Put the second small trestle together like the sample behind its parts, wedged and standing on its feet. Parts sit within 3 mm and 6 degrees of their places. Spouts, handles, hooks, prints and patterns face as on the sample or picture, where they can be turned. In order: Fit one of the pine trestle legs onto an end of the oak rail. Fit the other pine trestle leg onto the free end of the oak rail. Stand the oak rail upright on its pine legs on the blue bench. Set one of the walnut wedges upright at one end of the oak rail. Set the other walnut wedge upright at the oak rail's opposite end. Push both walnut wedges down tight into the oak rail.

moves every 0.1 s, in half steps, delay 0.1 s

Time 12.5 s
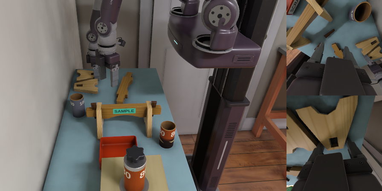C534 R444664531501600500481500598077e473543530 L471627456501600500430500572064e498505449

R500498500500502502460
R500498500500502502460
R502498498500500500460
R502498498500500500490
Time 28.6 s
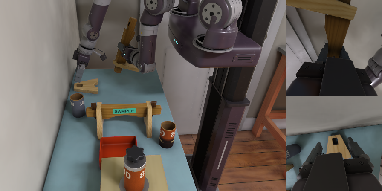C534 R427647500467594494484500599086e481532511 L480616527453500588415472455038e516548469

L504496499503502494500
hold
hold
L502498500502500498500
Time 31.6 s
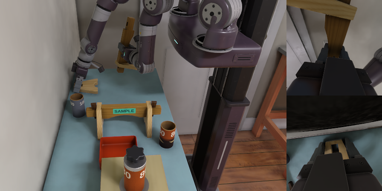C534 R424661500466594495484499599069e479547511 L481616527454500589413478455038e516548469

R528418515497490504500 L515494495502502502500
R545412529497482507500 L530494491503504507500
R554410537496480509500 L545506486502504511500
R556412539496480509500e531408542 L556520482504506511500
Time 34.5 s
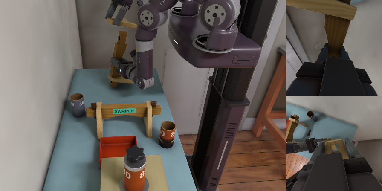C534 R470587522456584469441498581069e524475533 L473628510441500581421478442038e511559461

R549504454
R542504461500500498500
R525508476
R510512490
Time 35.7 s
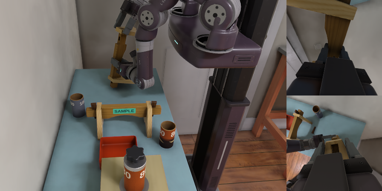C534 R478593512456585470442498581069e526478528 L473628510441501580421478442038e511559461

hold
hold
hold
R503504496500500500515
hold
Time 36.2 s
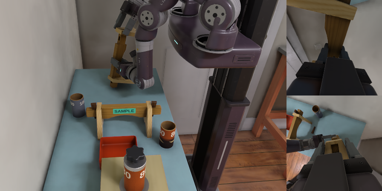C534 R478594512456585470442498581069e526479528 L473628510441501580421478442038e511559461

hold
hold
R504496499
R508470501498500500500
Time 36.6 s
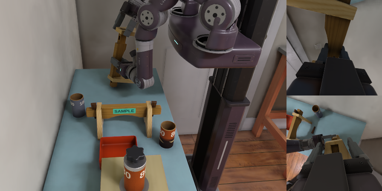C534 R478594512456585470442498581084e525479528 L473628510441500581421477442038e511559461

R511442504
R513452507498498500500
R511480504500498500460
R504496501500500500460
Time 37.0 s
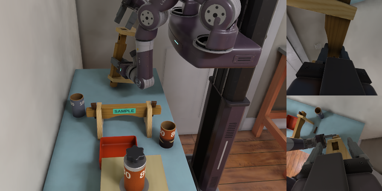C534 R480586513456584469441500581084e531473529 L473628510441500581421477442038e511559461

R502500498500500500460
R500502498500500500485
R500504498
R500510498
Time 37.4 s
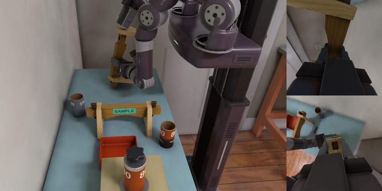C534 R480587513456584469441500581044e531474529 L473628510441500581421477442038e511559461

R501514496
R501518496
R499520496
R497524495
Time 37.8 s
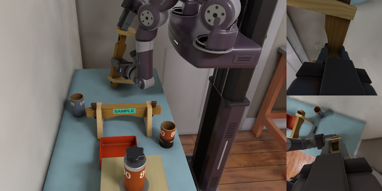C534 R479591513456584469441500581030e528476529 L473628510441501580421478442038e511559461

R497528493 L502492500
R497530493
R497530495
R497528495
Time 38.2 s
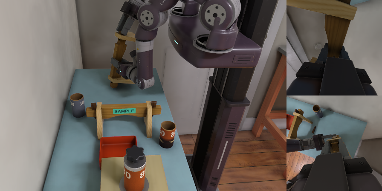C534 R478596512456584469441500581030e523480529 L473628510441501580421477442038e511559461

R497528493
R499526494
R499522496
R499520496
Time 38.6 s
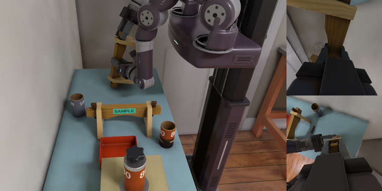C534 R477601512456584469441500581030e519484529 L473628510441501580422477442038e511559461

R499520496
R501518496
hold
hold
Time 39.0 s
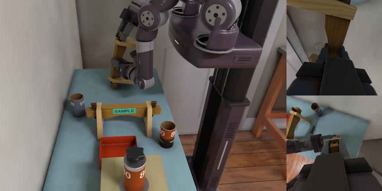C534 R478602511456584468441500581030e517485529 L473628510441501580422477442038e511560461

R502486500 L504474501499500504500
R507458503 L507460503496498511500
R507444497504500499500 L521464508490498519500
R505452485509498496500 L535484511485498524500
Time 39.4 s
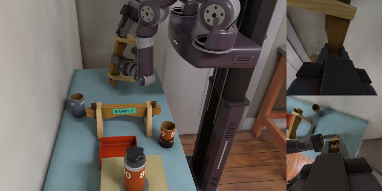C534 R478596512457585469441500581030e521482529 L473623511440500580424471442038e512556462

R495498462516496491500 L538492513485500526500
R484546444521494486500 L534496515485500526500
R492552435526490482500 L522498510485498526500
R507532440526488482500 L515498507485496524500
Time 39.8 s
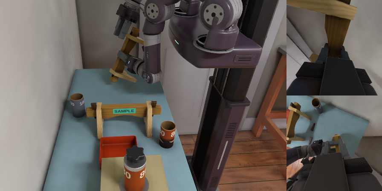C534 R476600502467593481437494577030e520482519 L481622514439498579433447447038e518555467

R511512461516492489500 L509498504491496515500e505502517
R509502485 Le488502518
Le478500520
R505500497502498500504 L502498500500500502500e478502518
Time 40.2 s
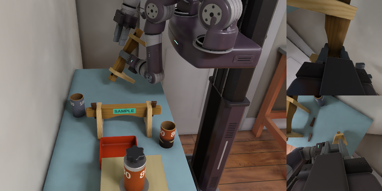C534 R478601497473595487434491575030e519483515 L482622515438497578438441449038e516555471

R507502473511490494500 L500496502494496511500e497502514
R512504447519484487500 L500494502488492520500
R509502441519482485500 L498494500488488522500
R507504450514478488500 L494498497488486522500
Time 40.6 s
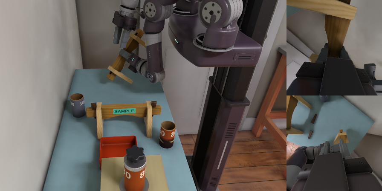C534 R479602489481598496426488567034e515482506 L481622515434495575449430451038e517556474

R505500472513448496500 L490496498485486524500
R505500493516412501500 L490496500486484522500
R504498501518394503500 L487494502486482520500
R502498500518392503500 L484496499484482519500
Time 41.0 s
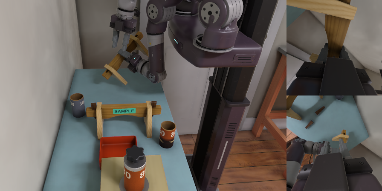C534 R479602485484599498405485526034e513482502 L479622515428492569465419454038e519558476

R502498498518392503500 L479498494485482517500
R502500498520390504500 L474500489485480515500
R502498498520390504500 L472502489483478515500
R502498498518392503500 L470504488481478513500
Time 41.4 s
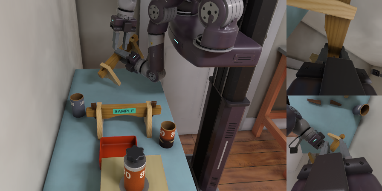C534 R479602485484599498423486438034e511481501 L472622513419490557485409462038e521560479

R504498501500500500500 L502496500500500500500
L517494505
R502498498 L512496500
hold
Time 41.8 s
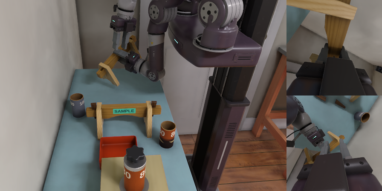C534 R479602486484599498423486438034e511481501 L473622514418490557485409463038e521559479

hold
hold
hold
R500496498500498500500 L500496498
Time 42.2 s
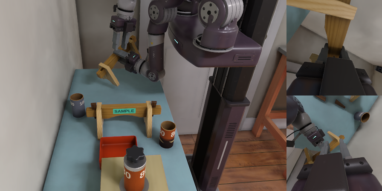C534 R479602486484599498423486438034e511481501 L472622513419490557485409462038e521559479

R484494497502490498500 L489492494495494503500
R464492497505482495500 L474486489489486504500
R446490496507474493500 L459482482487478504500
R434488494506468491500 L448484474485474503500
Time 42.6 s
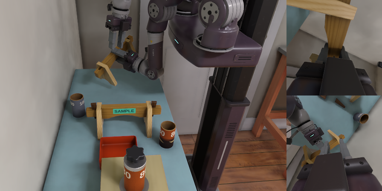C534 R472601485488599499431491429034e508482502 L467620511414492550490406468038e520556480

R432486493506466491500 L440492462485472503500
R434486494506466491500 L437500454487470502500
R434486494504466491500 L439512454487470502500
R438486496501466492500 L443522459486470501500
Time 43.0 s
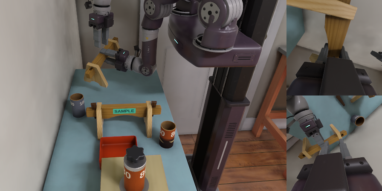C534 R457599484496600500450498413034e500488503 L453621503405495531498403477038e516556478

R452488497501472494500 L450528472482474501500
R472492499501480496500 L458532484478478500500
R490496498500488498500 L465538491476480498500
L471544494478482498500
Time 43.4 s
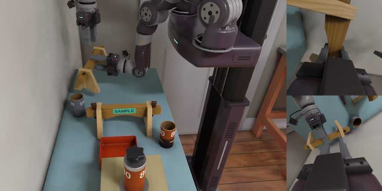C534 R449597484500600500464500407034e496491503 L443627499401497516501400491038e514561478

R502498498 L484548497486488499500
L498546498494496499500
L502534498
L502520498
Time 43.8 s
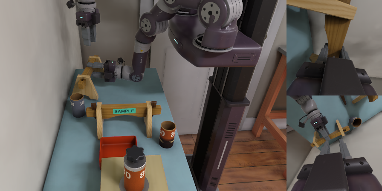C534 R449597484500600500465500406034e496492503 L440637498400499509501400500038e514571479

L504512499
L504506501
L502502500
hold
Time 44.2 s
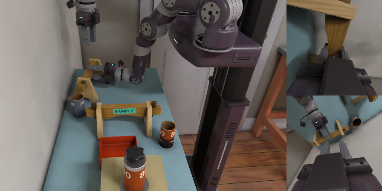C534 R449597484500600500465500406034e496492503 L440640499400499509501400500038e514575478

hold
hold
L505500497502500500522
hold
hold
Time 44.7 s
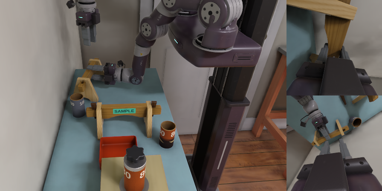C534 R449597484500600500465500406034e496492503 L440640498400500509500400500060e514575478

hold
hold
Re498502500 Le488496512
Re498502500 Le480494519
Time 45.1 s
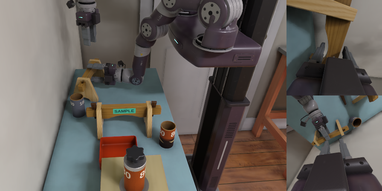C534 R449597484500600500465500406034e496492503 L440640498400499509501400500060e514575478

Re498502500 L500498500e483494517
L514498499496500499500e493492515
L542500496493500497500e504484521
Re498502500 L558496493487504493500e512472521
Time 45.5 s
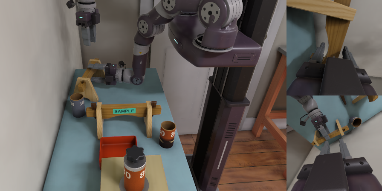C534 R449597484500600500465500406034e496492503 L444640498400501509499400502060e512572483

L558494484478508488500
L542492483476510487500
Re498502502 L520494490e490476508
Re498502502 Le485492514
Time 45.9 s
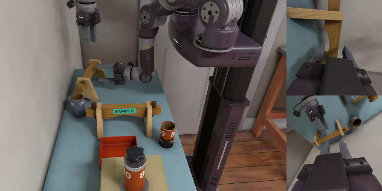C534 R449597484500600500465500406034e496492503 L453639495402510514492402516060e512565485

hold
Re500500500 L505496495496502497474e486490508
L516486479488508488500
L524476460482512478500
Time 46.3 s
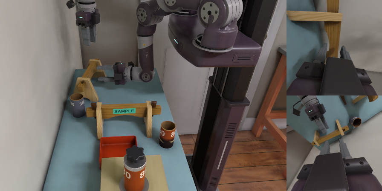C534 R449597484500600500465500406034e496492503 L454638494402515516489403520034e509561487

L526470450481514472500
L527470444484512468500
L526468440484510466500
L527466434484508466500
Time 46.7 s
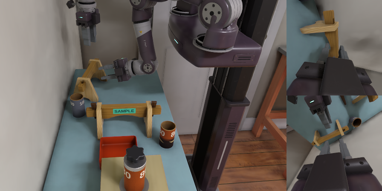C534 R449597484500600500465500406034e496492503 L459632482410539522470411534034e501542478

L530466428482506466500
R507502495500500502500 L531464422482504468500
R519514483501494504500 L530462414480502468500
R534528470503486507500 L532462406478500467500
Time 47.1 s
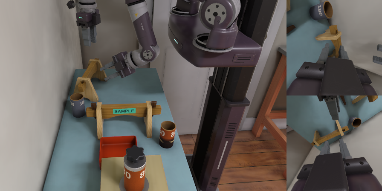C534 R451599482499600500467500406034e496492502 L466624466423562518451426547034e496521463

R546540460504482511500 L533462400478498467500
R554550453504480511500 L536462397478498467500
R552556453502480511500 L538462397480498468500
R549560454502480511500 L538464397482496466500
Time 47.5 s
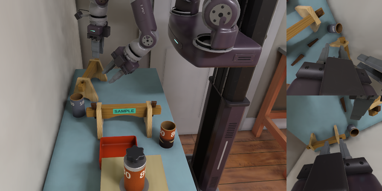C534 R459608474492600503479501402034e498493496 L472617448438578508438445555034e498506448

R547562456500482510500 L540468398484496464500
R545564456500484510500 L541470400487494463500
R545564456499484508500 L543472402489494461500
R542558459499486506500 L539476412493494462500
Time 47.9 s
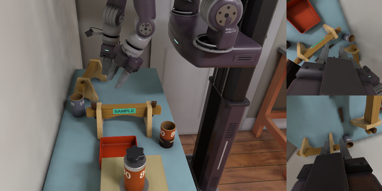C534 R469622464484599503492501400034e500501484 L480611426460592498425468558034e507490430

R533544467499490504500 L531482433497496471500
R522532478497492504500 L523488451500498480500
R519526483497494504500 L520490461499498482500
R519524483500494502500 L517490463499498484500
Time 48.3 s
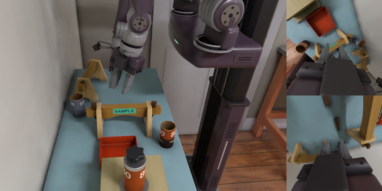C534 R475632457481598501500500400034e503510475 L487608412480598496419486556034e514483419

R517524485500494502500 L518492461499498486500
R512522490 L516496466501498486500
R508520491 L513496476504498489500
R507520495500498502500 L510496478506500491500
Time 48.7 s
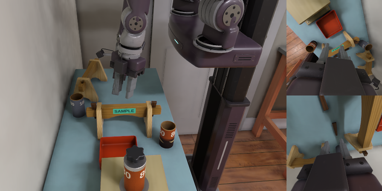C534 R478637453480598500502501400034e504515472 L490607405490599496417494555034e514483415

R509520496 L512498478503500493500
R509520494498498502500e498518487 L515500476502498490500e498504489
R509520494498498500500e498518487 L515500476502498490500e500508480
R507522495500498500500 L512508480503500493500e494512478
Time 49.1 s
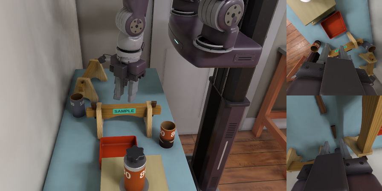C534 R479641452479598499504500400034e505518470 L492607400496600499416498555034e515484412

R503530496 L508526489501500494500
R502534500 L505538497
R502522502 L504524501
L502506500500500500500
